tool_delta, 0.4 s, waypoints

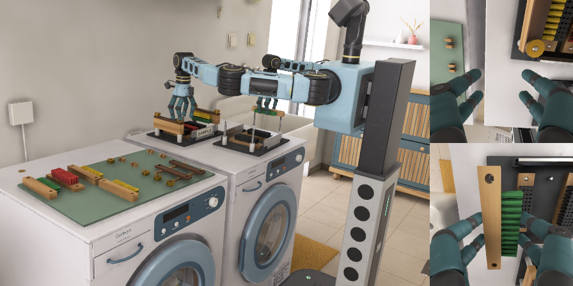R 266 434 1900, 0 100 0, -55 0 -83, 44, tips 19 -29 130, 19 30 131, -19 30 131, -19 -30 131. L -108 423 1663, 0 100 0, 54 0 84, 56, tips 18 36 131, 19 -36 131, -19 -36 131, -19 36 131. Base. Camera 1420, 2 30 95, 100 -6 0

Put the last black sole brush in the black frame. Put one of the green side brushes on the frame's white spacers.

R501500518500500500485t500520494i500467487m500467487r500532488 L500500500500500500501t500500500i500500500m500500500r500500500 B500500500
